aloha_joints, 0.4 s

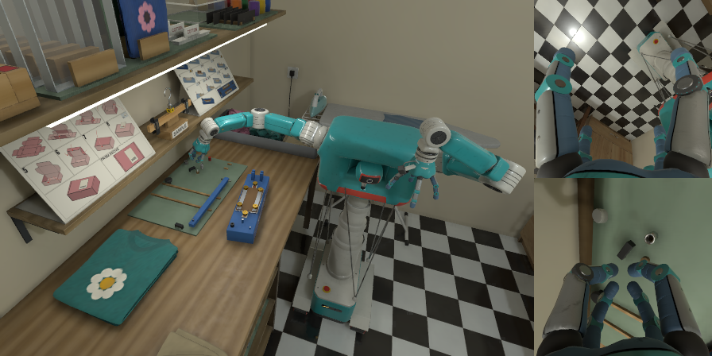R joints -49 73 55 88 -118 84 97, 148 -828 918, -1 -44 -90, 57 73 -37, 20, tips 0 -17 123, 17 0 123, 0 16 123, -16 0 123. L joints 107 47 -52 93 -66 116 -11, 399 131 1165, 1 0 -100, 0 -100 0, 126, tips 0 73 123, 73 0 123, 0 -73 123, -73 0 123. Torso joints 381. Base. Camera 1317 -78 1773, -78 -24 -58, -32 95 4
[1.862, 0.821, -0.909, 1.631, -1.156, 2.023, -0.194, 1.00, 0.000, 0.073, 0.123, 0.073, 0.000, 0.123, 0.000, -0.073, 0.123, -0.073, 0.000, 0.123, -0.857, 1.280, 0.964, 1.534, -2.065, 1.463, 1.697, 0.16, 0.000, -0.017, 0.123, 0.017, 0.000, 0.123, 0.000, 0.016, 0.123, -0.016, 0.000, 0.123, 0.381, 0.000, 0.000, 0.000]

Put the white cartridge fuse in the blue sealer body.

[1.862, 0.820, -0.909, 1.631, -1.156, 2.023, -0.194, 1.00, 0.000, 0.073, 0.123, 0.073, 0.000, 0.123, 0.000, -0.073, 0.123, -0.073, 0.000, 0.123, -0.846, 1.267, 0.932, 1.549, -2.069, 1.454, 1.722, 0.16, 0.000, -0.017, 0.123, 0.017, 0.000, 0.123, 0.000, 0.017, 0.123, -0.017, 0.000, 0.123, 0.381, 0.000, 0.000, 0.000]
